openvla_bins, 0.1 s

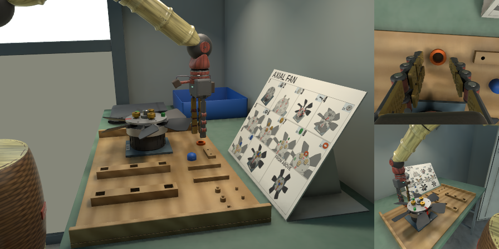R 45 18 1110, 2 96 27, 27 26 -93, 42. Base. Camera 387, -3 -96 -28

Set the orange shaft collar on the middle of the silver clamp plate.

128 133 129 128 128 128 81 128 128 128
